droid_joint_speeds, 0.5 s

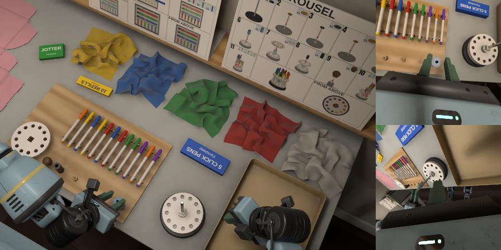R joints 122 31 -80 63 -65 88 -142, 625 -159 170, -10 51 -86, -11 -86 -50, 0. L joints 145 30 -119 131 56 -75 113, 490 120 97, 62 3 -79, 6 -100 0, 30. Torso joints 353. Base. Camera 406 -198 1163, 33 26 -91, 62 -79 0

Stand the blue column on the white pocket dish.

[0.00, 0.00, 0.00, 0.00, 0.00, 0.00, 0.00, 1.00, -0.09, -0.07, -0.01, -0.05, -0.04, -0.09, 0.15, 0.72, 0.000, 0.000, 0.000, 0.000]
